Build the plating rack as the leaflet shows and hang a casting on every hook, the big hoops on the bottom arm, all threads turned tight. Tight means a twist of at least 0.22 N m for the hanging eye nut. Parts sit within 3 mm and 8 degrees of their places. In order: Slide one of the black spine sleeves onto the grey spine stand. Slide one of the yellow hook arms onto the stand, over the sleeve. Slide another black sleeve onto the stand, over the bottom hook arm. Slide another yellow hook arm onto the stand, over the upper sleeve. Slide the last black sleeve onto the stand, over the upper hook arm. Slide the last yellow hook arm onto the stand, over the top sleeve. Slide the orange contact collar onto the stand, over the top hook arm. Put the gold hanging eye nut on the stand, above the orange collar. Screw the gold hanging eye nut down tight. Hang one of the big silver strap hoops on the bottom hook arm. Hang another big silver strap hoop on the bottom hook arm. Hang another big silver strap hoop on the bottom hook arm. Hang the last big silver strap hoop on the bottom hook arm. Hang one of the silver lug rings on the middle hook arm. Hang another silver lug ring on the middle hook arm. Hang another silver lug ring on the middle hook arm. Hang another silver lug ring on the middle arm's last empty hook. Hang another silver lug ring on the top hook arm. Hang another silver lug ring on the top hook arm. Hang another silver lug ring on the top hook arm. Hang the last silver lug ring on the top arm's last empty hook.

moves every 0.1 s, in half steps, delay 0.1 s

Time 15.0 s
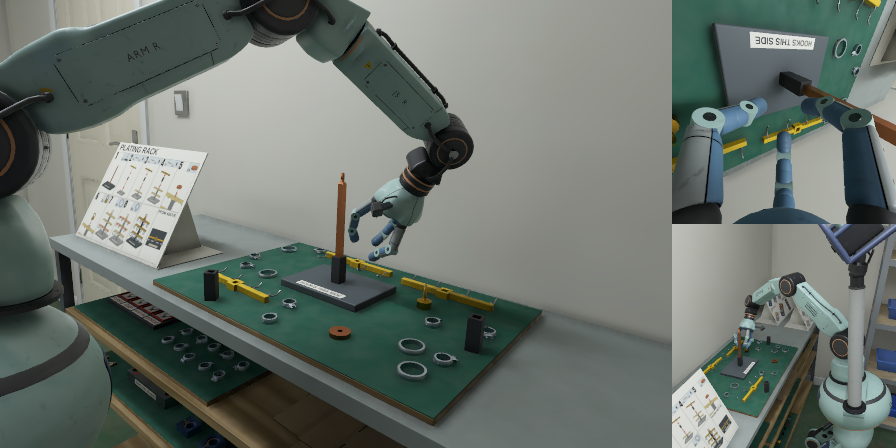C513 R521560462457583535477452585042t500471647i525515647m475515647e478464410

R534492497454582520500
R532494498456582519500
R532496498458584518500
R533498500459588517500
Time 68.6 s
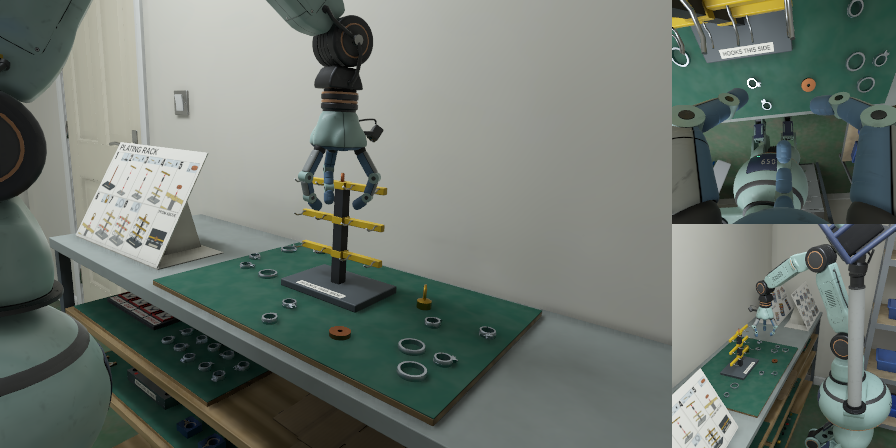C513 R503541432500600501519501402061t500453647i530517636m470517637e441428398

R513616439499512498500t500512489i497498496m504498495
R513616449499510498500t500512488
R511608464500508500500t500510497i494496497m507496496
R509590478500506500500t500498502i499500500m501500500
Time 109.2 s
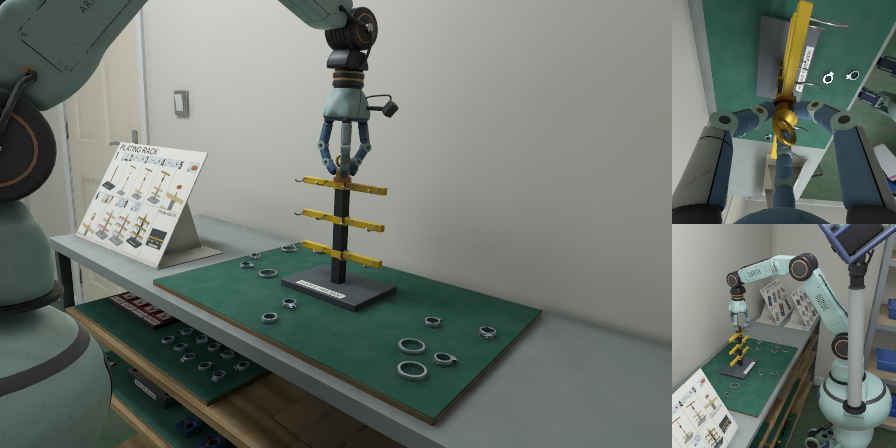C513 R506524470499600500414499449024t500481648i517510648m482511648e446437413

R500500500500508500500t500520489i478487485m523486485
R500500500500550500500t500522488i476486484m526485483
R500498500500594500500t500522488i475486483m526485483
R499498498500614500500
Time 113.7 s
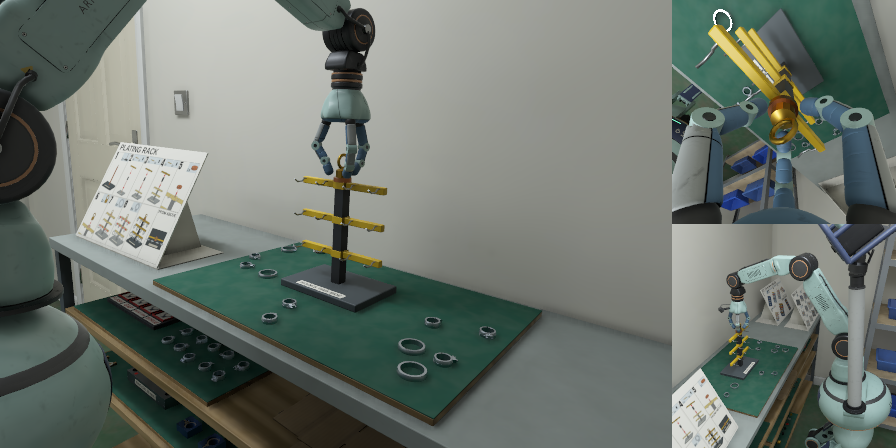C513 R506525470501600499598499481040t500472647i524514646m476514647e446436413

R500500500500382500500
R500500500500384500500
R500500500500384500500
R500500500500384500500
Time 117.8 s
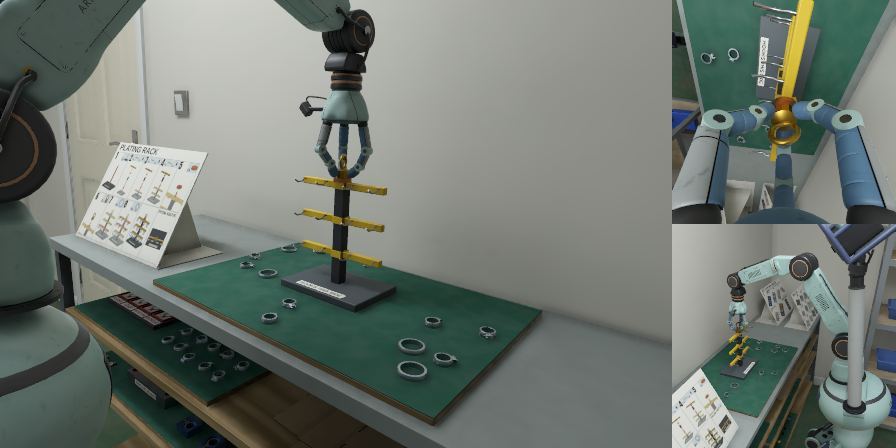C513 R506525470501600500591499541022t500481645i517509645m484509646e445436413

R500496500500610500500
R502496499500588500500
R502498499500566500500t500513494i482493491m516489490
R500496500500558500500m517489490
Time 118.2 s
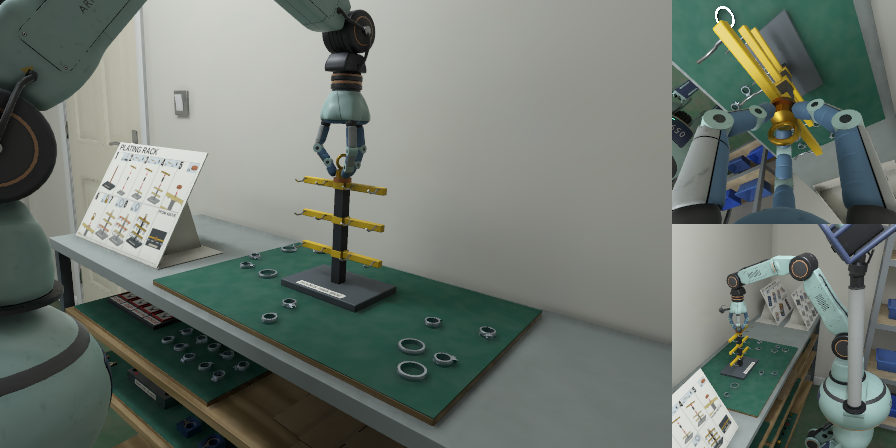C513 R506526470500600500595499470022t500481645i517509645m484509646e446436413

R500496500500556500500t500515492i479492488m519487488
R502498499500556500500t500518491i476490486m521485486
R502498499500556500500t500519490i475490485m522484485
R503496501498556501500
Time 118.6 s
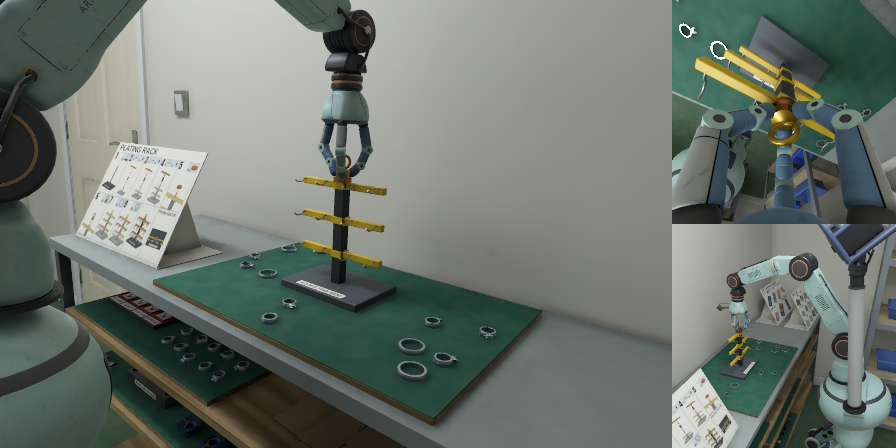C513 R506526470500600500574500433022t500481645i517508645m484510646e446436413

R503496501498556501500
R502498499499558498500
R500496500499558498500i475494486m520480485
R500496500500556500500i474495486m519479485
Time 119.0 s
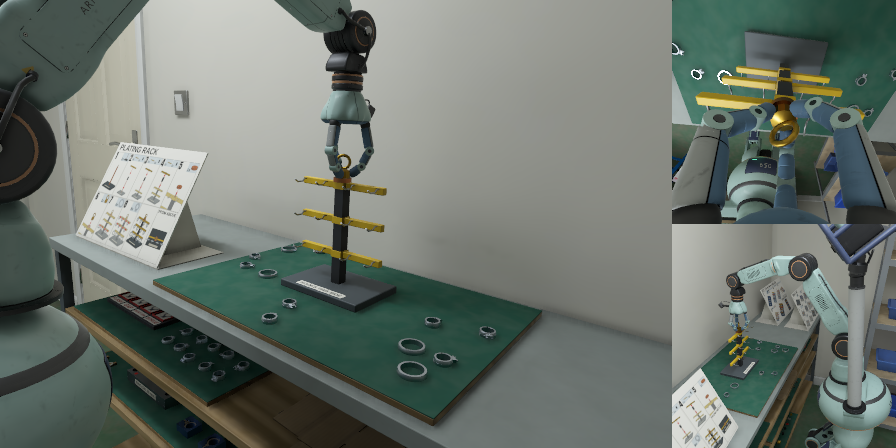C513 R506526470500600499534499406021t500482645i518505645m487513646e446437413

R502496499500554500500i473496486m517477485
R502496499500558500500
R500496500500558500500i473498485m517476484
R500496500499556498500
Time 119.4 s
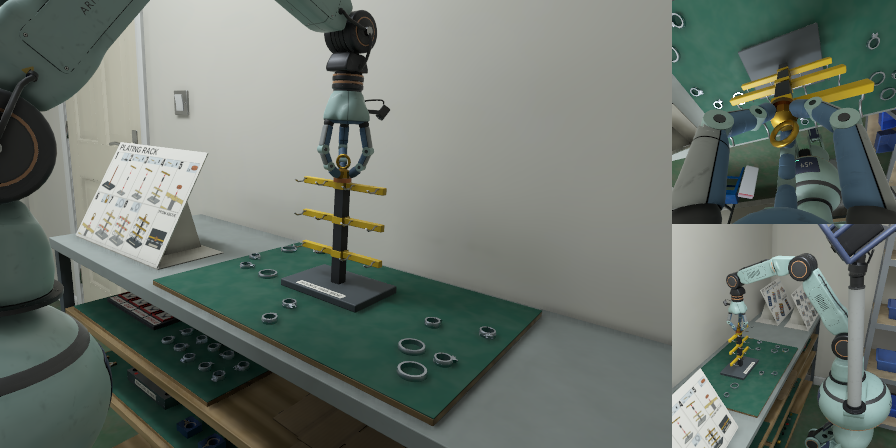C513 R506526470499600499499499400021t500482645i518505645m487514646e446437413

R500496500499558498500i472499486m516474484
R497496499500558500500i473501487m516472484
R497496499500554500500i474503487m514469483
R498496501500534500500t501518490i473505487m514468483
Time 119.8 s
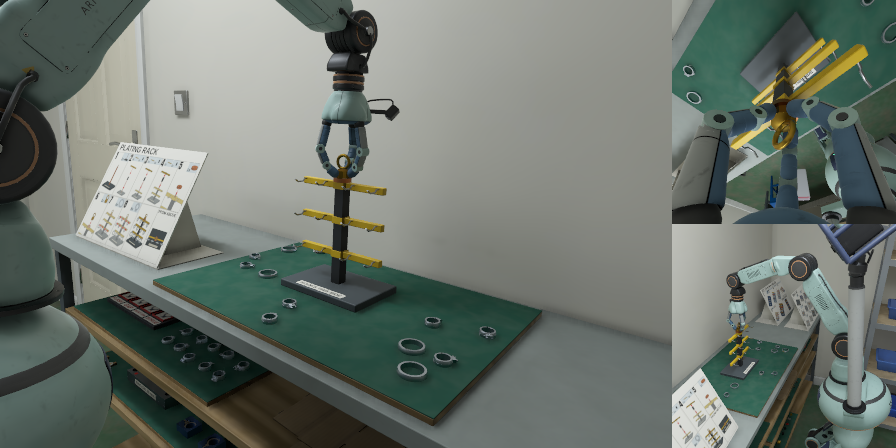C513 R506526470499600500458500409021t500482645i517502644m487516645e446437413

Rt501518491i472507488m513468483
hold
Rt501518490i473510488m514467482
Rt501515492i475508489m513469485
Rt501506499i483508495m509476491
R496496500500502500500t500481507i507516506m491492503
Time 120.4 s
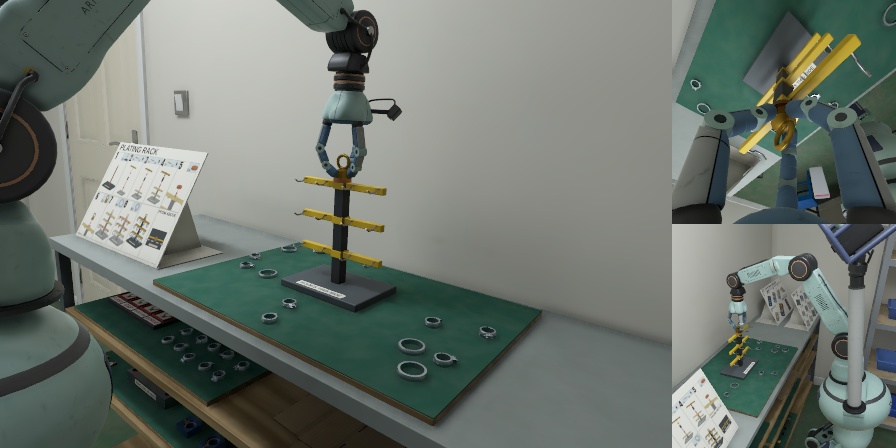C513 R507526470499600500450499414020t500483645i516502644m486516646e446437413

Rt500455507i535527508m465514506
R497500504t500443500i552531502m453524502
Rt500458496i546523497m456527498
Rt500477494i527515493m472516494
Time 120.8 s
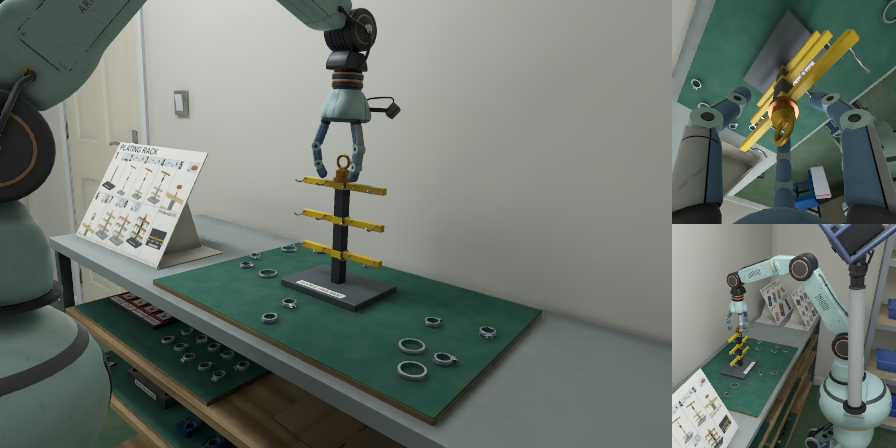C513 R506525470500600500449500414090t500441653i544526653m458525653e446437413

Rt500493498i512506496m486507496
Rt500496498
Rt500498499
Rt500498499
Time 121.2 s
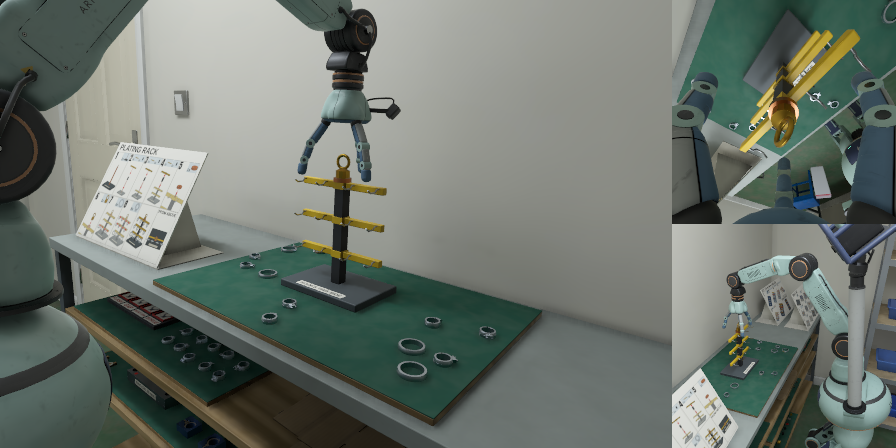C513 R506525470499600500449500414142t500420647i571541647m430541647e446437413

R500498500t500505500i495497500m505497499
R500484500t500513500i489494500m510494499
R500466500t500512500m509495499
R500442500t500509500i491495500m509495500
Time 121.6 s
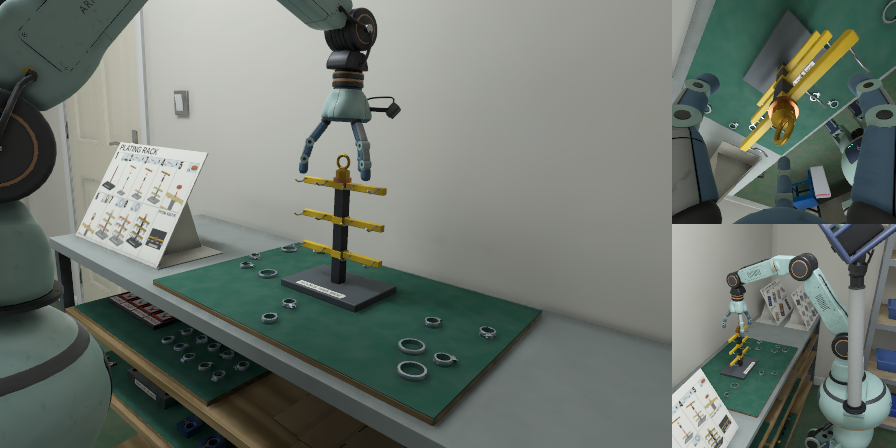C513 R506524470499600500449500414135t500424647i566537647m435537647e446436413

R501428502t500506500i491495500m510494500
R500444500t500505500i490495500m511494500
R500466500t500505500i491495500m510494500
R500486500t500506500i490495500m510494500
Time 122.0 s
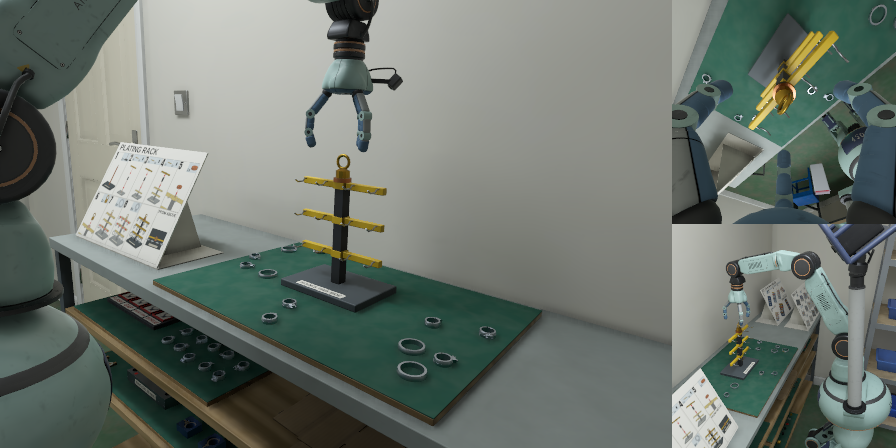C513 R506511470500600500449500414109t500435647i554531647m447530647e444435411

Rt500507500i490494500m510494500
Rt500508500i490494500m510494498
Rt500509500i490494496m510494494
Rt500509499i490494491m510494490
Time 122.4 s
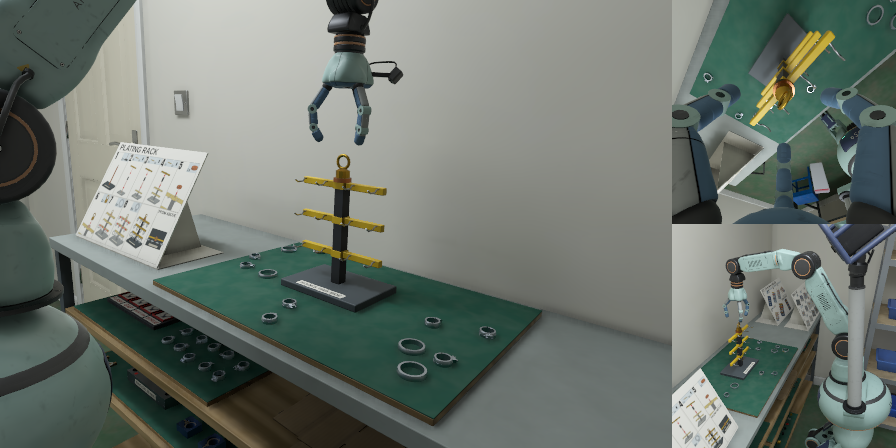C513 R506509470499600500449500414082t500445647i541524647m461522645e444434411

Rt500508500i490494488m505497494 B500502500
Rt500511494i496498494m504498494 B499507500
Rt500512491i497498495m503499496 B499513500
Rt500509492i499499498 B500519500
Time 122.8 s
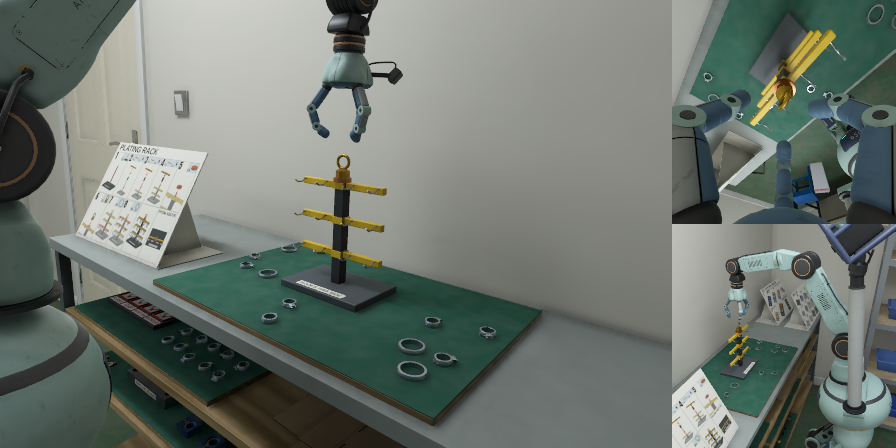C513 R505509471499600500449499414061t500455645i530517636m469518637e443434412

Rt500505495 B500524501
Rt500503497 B499529501
Rt500502499i498499499m502499499 B499532500
Rt500498502i500501500m499500500 B499533500
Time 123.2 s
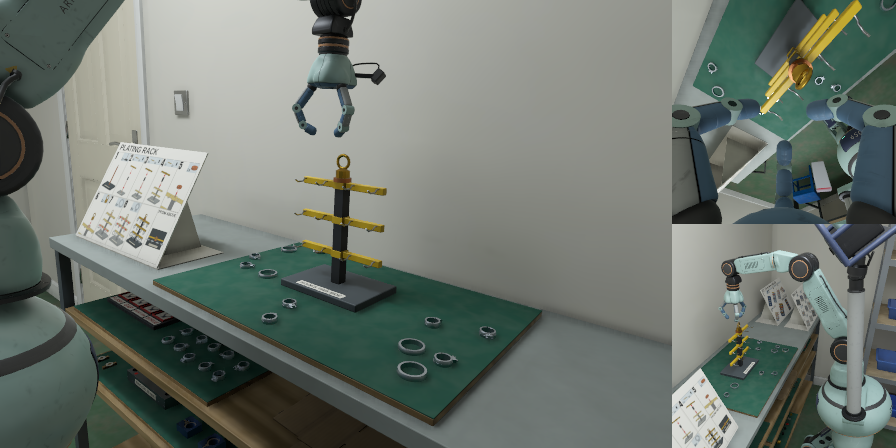C513 R496509479499600500449499414051t500466636i529516634m471517634e432435420

Rt500501498m499500500 B499533501
Ri501501501 B499533501
B499532500
B499529500
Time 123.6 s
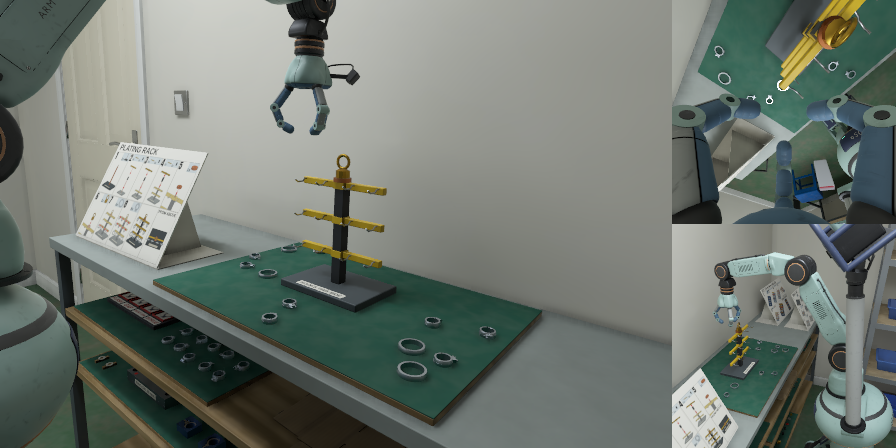C513 R485509487499600500449499414051t500466635i529517634m471517634e423434427

B499525500
B500520501
B500514501
B500508500
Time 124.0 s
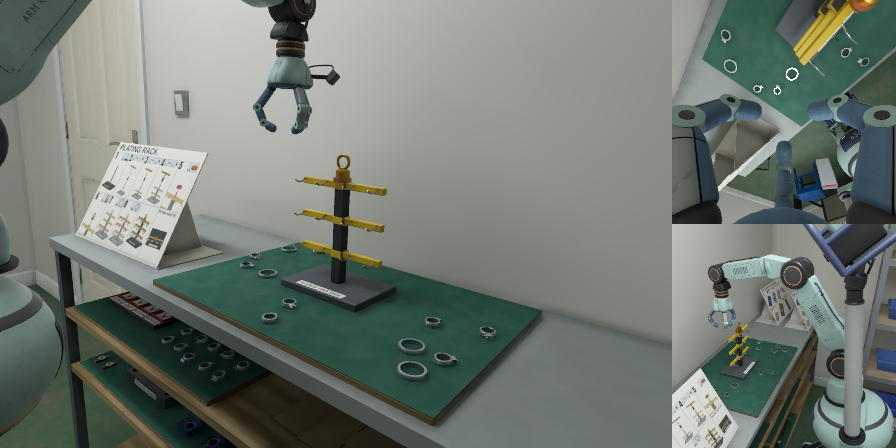C513 R476509494500600500449500414051t500467634i529517635m471517634e414434435

hold
hold
hold
hold
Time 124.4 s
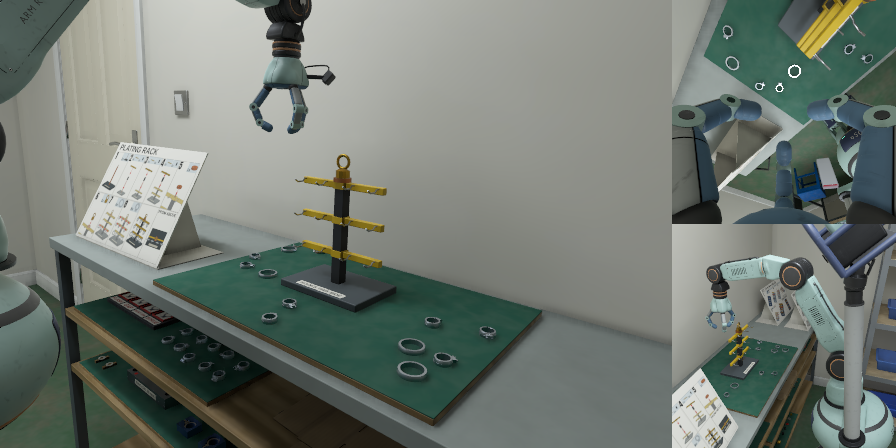C513 R474509495499600500449499414051t500467634i529517635m471517634e413434436

hold
R493514499500496500500
R486532498500488500500
R474556497500466500500
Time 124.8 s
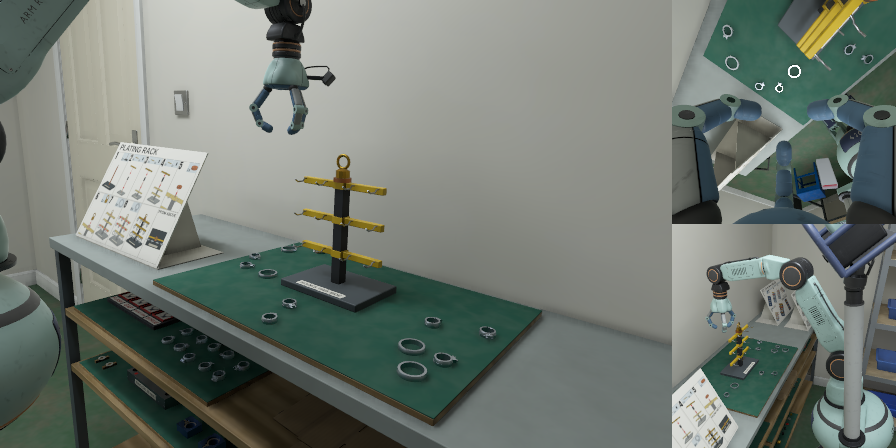C513 R474511495499600500451500413051t500467634i529517635m471517634e412434436

R463580496500444500500
R457596494500426500500
R459602493502414499500
R463606491503410501500
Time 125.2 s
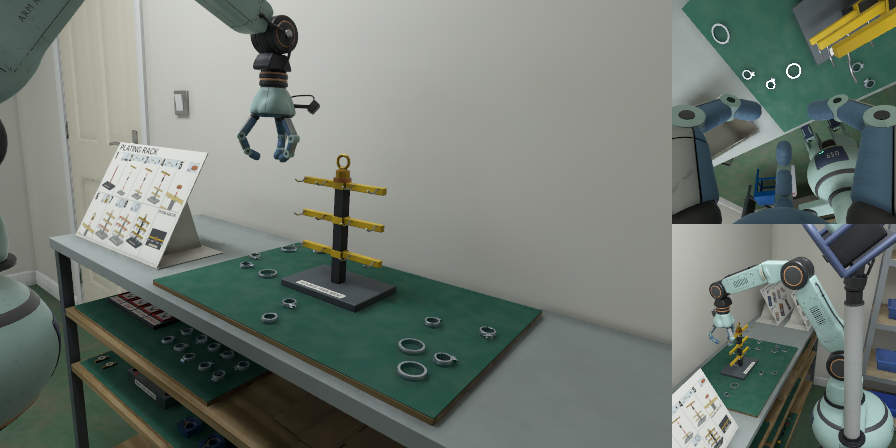C513 R467527494500600499488499401051t500467634i529517635m471517634e410434436

R471608489503408501500
R483606488502406499500
R495602485502404499500
R511592481500404500500
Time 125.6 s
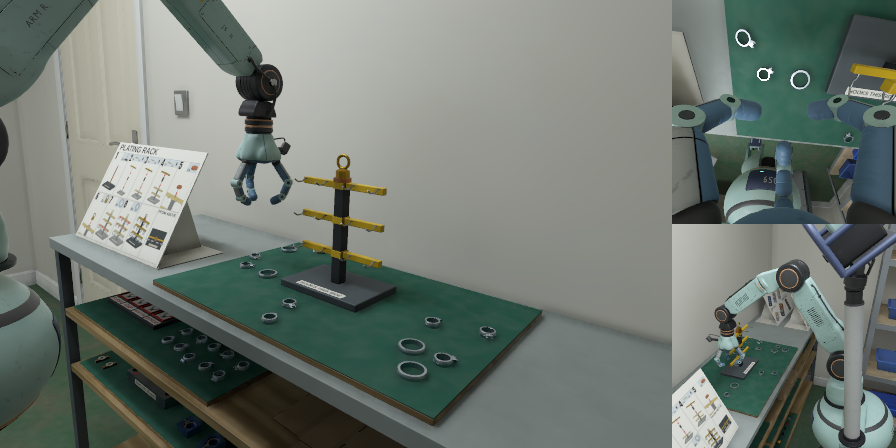C513 R460550492500600500555500416051t500467634i529517635m471517634e413437440

R522584481500408500500
R529576482502422499500
R530568484502442499500
R521552488500468500500
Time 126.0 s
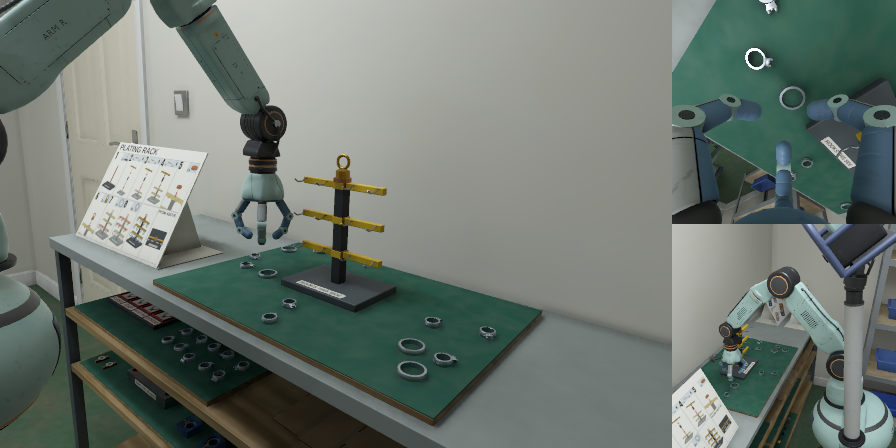C513 R465571488500600500597500474051t500467634i529517635m471517634e423447446

R509534491500488500500
R503516496
hold
hold
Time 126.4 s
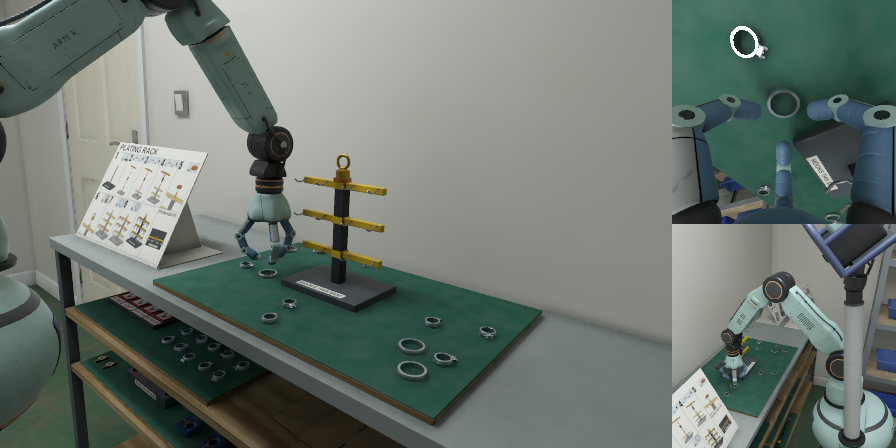C513 R467578486500600500599500484051t500467634i529517635m471517634e425450447

R498516501
R497534504501502497500
R499540503
R498538501
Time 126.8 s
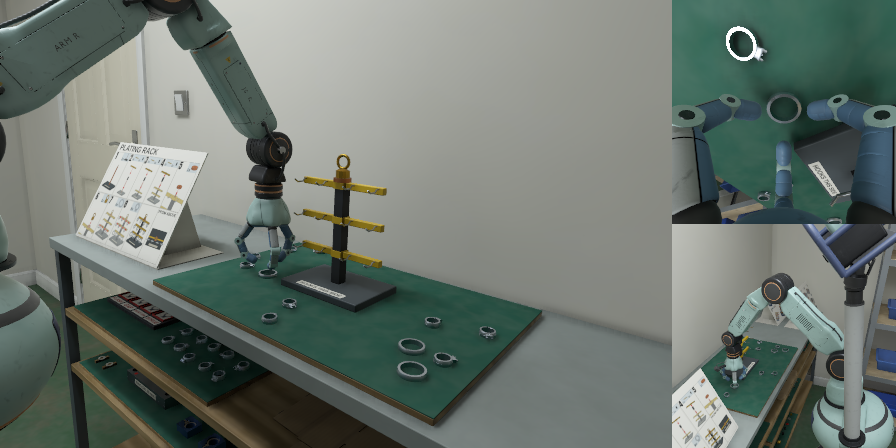C513 R467582487500600500599500483051t500467634i529517635m471517634e426452449

R500530500
R500518500
R500508500
Rt500500501
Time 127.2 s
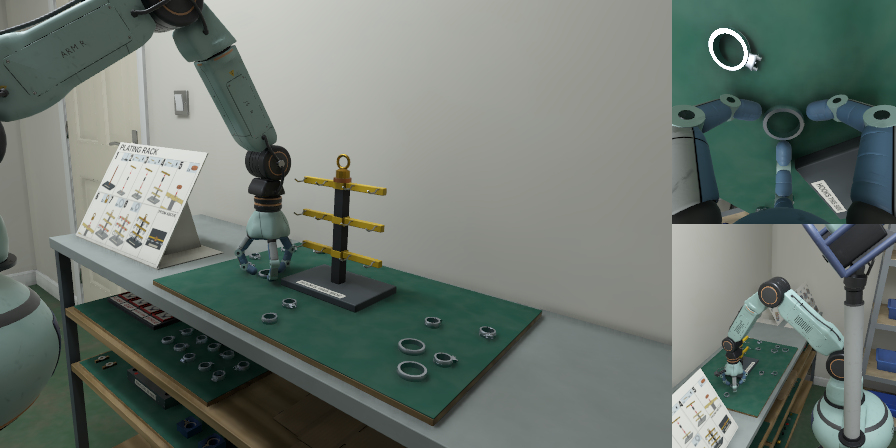C513 R467587487501600500598499483051t500467634i529517634m471517634e428455451

Rm500500501
hold
Rt500506499i495497499m506497499
Rt500503499i496497498m505497498
Rt500509497i487492494m514492494
Rt500514492i480488487m519489487
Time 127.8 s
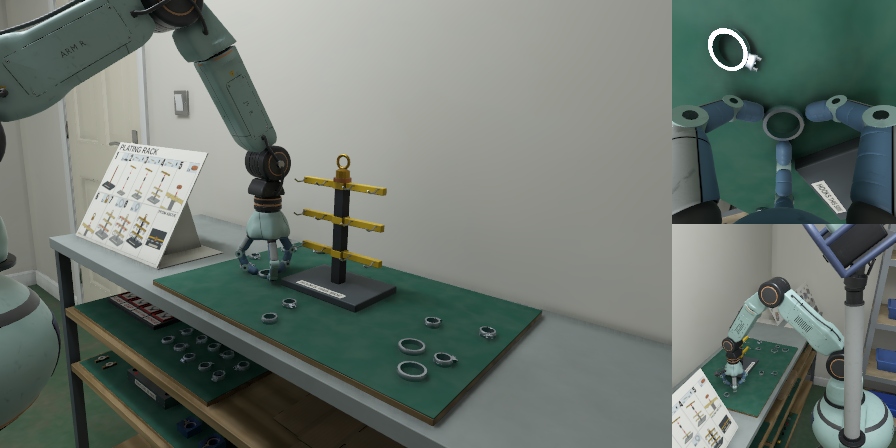C513 R467588487501600500598499483045t500470633i527516633m474515633e428455451

R500500500t500515491i481489486m519489486
R500486500t500513493i483491489m517491489
R499468498i483490489m517490489
R495452494505496491500
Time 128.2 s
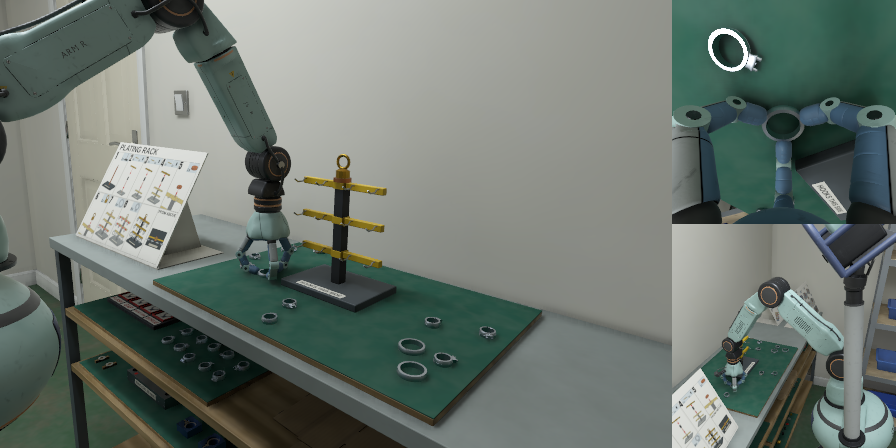C513 R467587487501600500598499483037t500473631i522513631m478513631e428455451

R493444486513492481500i482490488m518490488
R492448473529486462500
R499462461543480446500
R509470449552484447500
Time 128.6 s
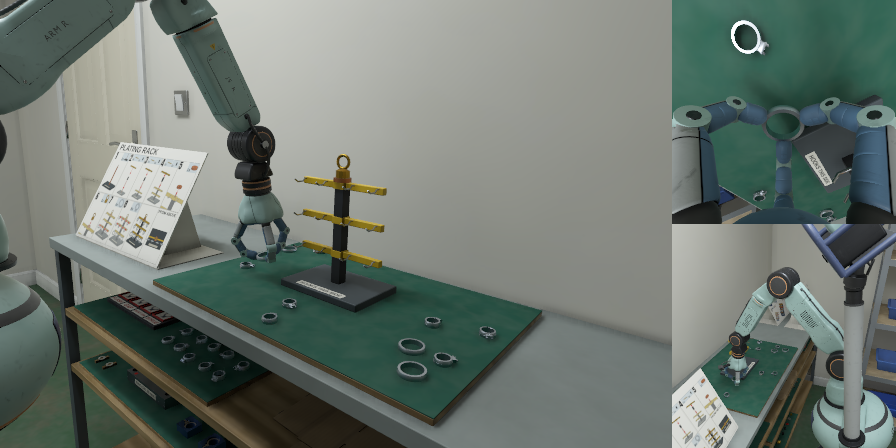C513 R466575483521596517597480489036t500473631i522513631m478513631e418440440

R519474442558490450500
R531482443561496456500
R546492443566504462500
R558496444571508469500
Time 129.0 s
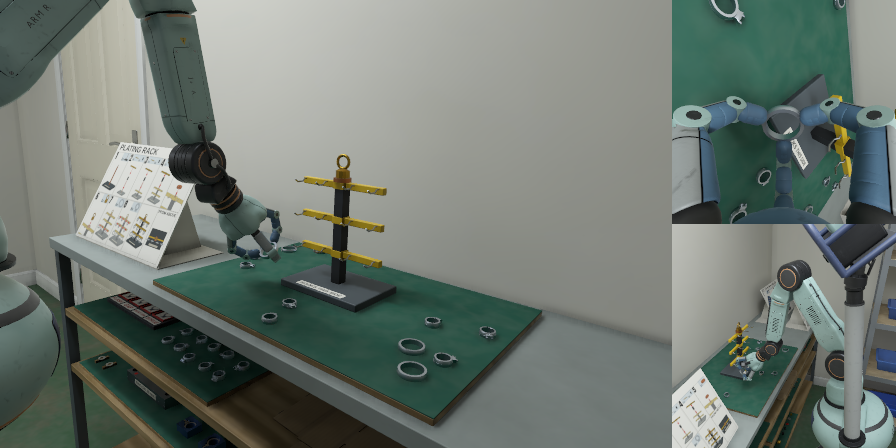C513 R471569474547572551588455482036t500473631i522513631m478513631e423440434

R566502451566508471500
R569506463556506474500
R552508480534504479500
R538508491516502486500
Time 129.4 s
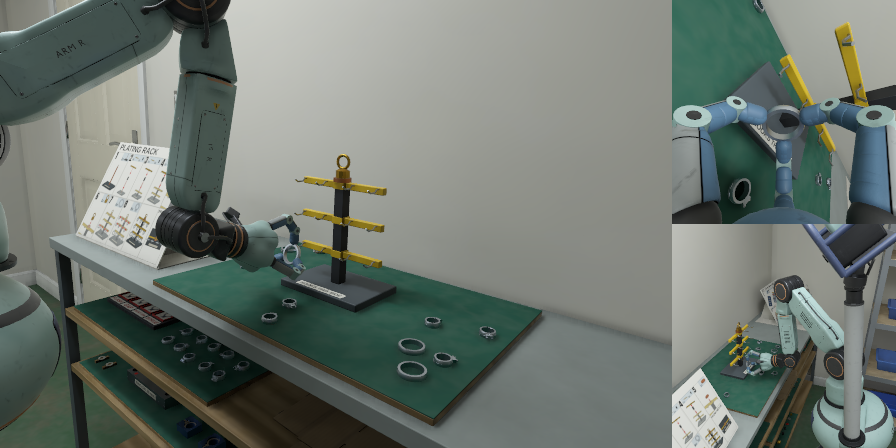C513 R486568464562526574575453454036t500473631i522513631m478513631e452466426

R520506500
R506504499
hold
hold
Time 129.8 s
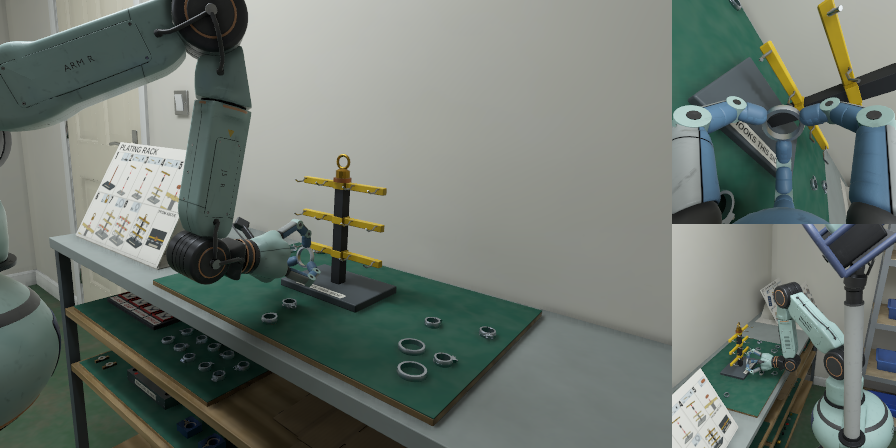C513 R489568463563521575573451452036t500473631i522513631m478513631e454469425

hold
R500500500502500499500
R505500506
R512500516500498500500
R516500524
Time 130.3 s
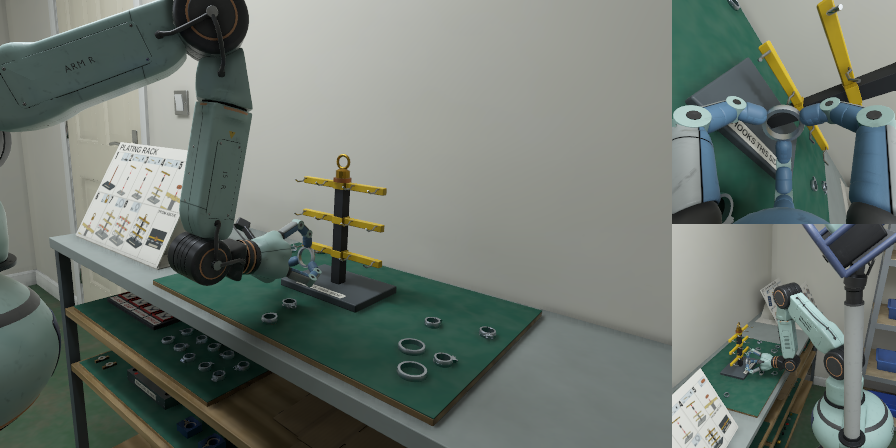C513 R490568464563520575573451452036t500473631i522513631m478513631e454469425

R518502525
R517508523
R515512517
R510514513
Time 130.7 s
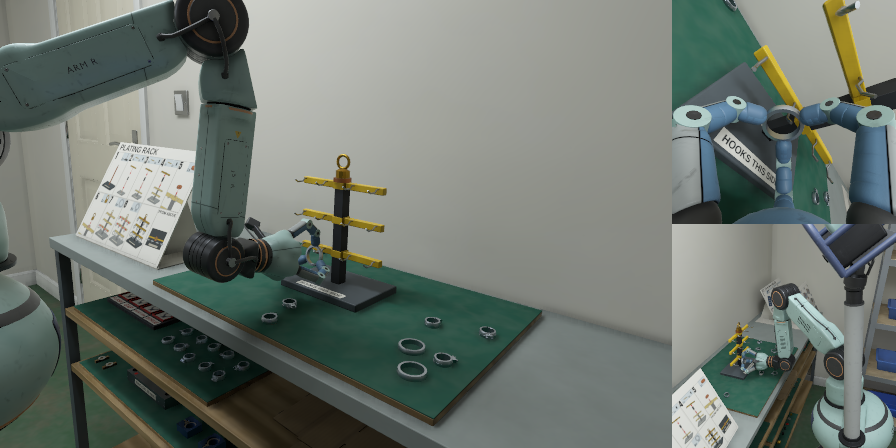C513 R494570470563520575573451452036t500473631i522513631m478513631e453470429

R505514506
R501510502
hold
hold
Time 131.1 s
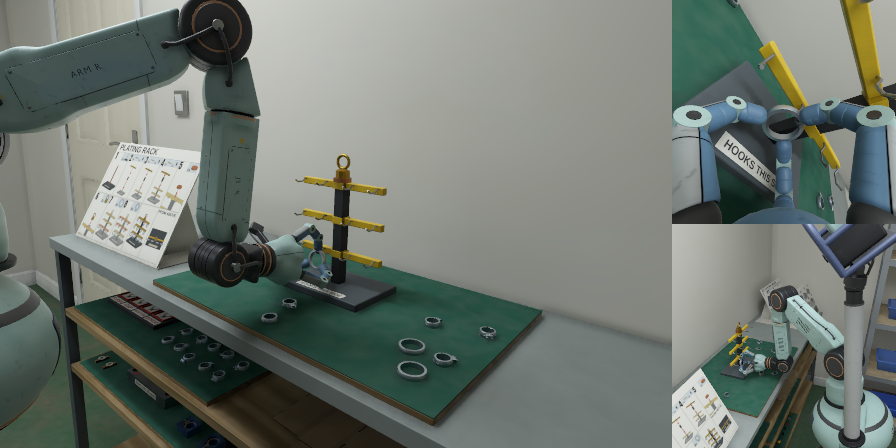C513 R495572471563520575573451452037t500473631i522513631m478513631e454472430

Rt500510495i486493492m514492492
Rt500504499i495497498m505497498
Rt500499500i501500500m499500500
Rt500497500i503501500m497502500
Rt500495501i504503502m496503502
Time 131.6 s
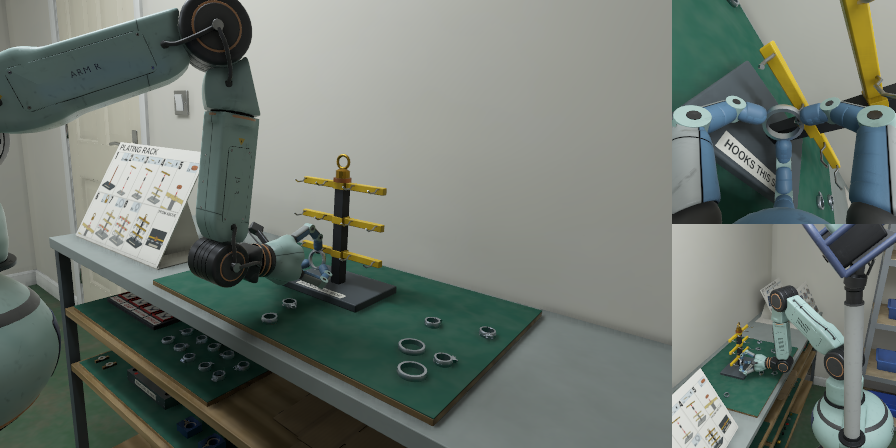C513 R495572471563520575573451452037t500472632i523513631m477513631e454472430

Rt500495502i505504503m495503503
Ri504503503
Rt500499502m497502502
hold
